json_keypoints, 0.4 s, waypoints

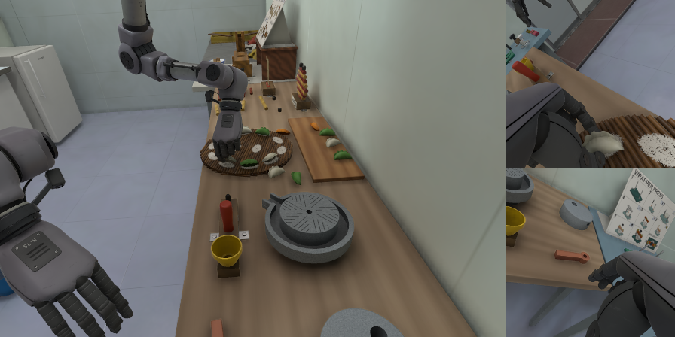R 342 -292 108, 0 0 -100, 100 0 0, 96, tips 15 -12 123, 26 105 124, 5 106 125, -16 106 122, -40 102 103. L 234 227 45, -1 14 -99, -23 96 13, 7, tips 14 -31 124, 22 -62 125, 5 -44 68, -12 -41 61, -27 -39 55. Base. Camera 677 -385 483, -42 73 -54, 88 47 -4
{"right": {"points": [342.2, -291.5, 227.7, 284.2, -291.5, 107.8, 400.2, -291.5, 107.7], "thumb": [15.0, -12.0, 123.1], "index": [25.9, 105.4, 124.4], "middle": [5.0, 106.3, 125.3], "ring": [-16.1, 106.2, 121.7], "little": [-39.7, 102.0, 103.2]}, "left": {"points": [235.0, 210.5, 163.4, 231.3, 239.9, 46.4, 237.4, 214.0, 42.7], "thumb": [14.5, -30.8, 124.1], "index": [21.8, -61.8, 125.2], "middle": [5.0, -43.5, 68.4], "ring": [-11.5, -41.3, 60.6], "little": [-27.3, -38.6, 55.2]}, "base": [0.0, 0.0, 0.000]}

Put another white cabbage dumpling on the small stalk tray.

{"right": {"points": [342.4, -291.4, 227.6, 284.4, -291.4, 107.6, 400.4, -291.4, 107.6]}, "left": {"points": [234.8, 210.4, 155.4, 231.3, 240.6, 38.5, 237.5, 213.3, 34.6], "thumb": [14.5, -29.8, 124.1], "index": [21.8, -62.8, 125.2], "middle": [5.0, -43.5, 68.3], "ring": [-11.4, -41.0, 61.2], "little": [-27.0, -38.4, 55.4]}, "base": [0.2, 0.4, 0.000]}
